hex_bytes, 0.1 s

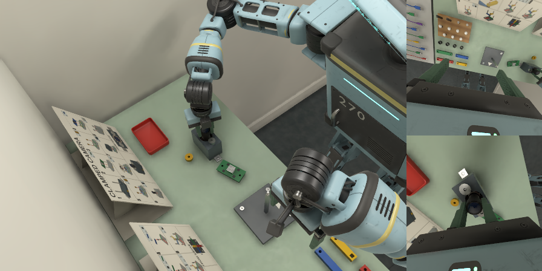R -96 1101 753, 0 100 0, 96 0 28, 33. L 120 803 305, 0 100 0, -58 0 81, 110. Base. Camera 1208, -8 83 55, 100 9 0

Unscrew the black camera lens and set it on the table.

8017FB7FF80280155ECF1800800800800800800000800800800
